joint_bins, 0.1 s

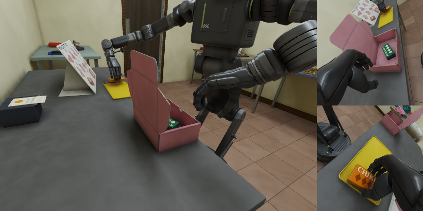R joints 27 63 -35 59 108 -83 -109, 362 -498 829, 0 0 -100, 6 100 0, 47, tips 15 12 124, 21 75 125, 4 75 125, -12 74 122, -27 71 109. L joints 61 69 -74 90 125 -55 -71, 442 299 952, 5 -17 -98, -29 94 -17, 39, tips 15 -20 125, 21 -74 126, 4 -74 125, -13 -74 122, -27 -77 110. Torso joints 371. Base. Camera 810 512 1143, -58 -70 -43, -78 62 5

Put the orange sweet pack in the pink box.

123 140 129 147 138 136 142 87 128 128 128 128 128 128 128 128 128 128 128 128 128 128 128 128 128 128 128 128 128 128 105 128 128 128 128 128 128 128 128 128 128 128 128 128 128 128 128 128 128 128
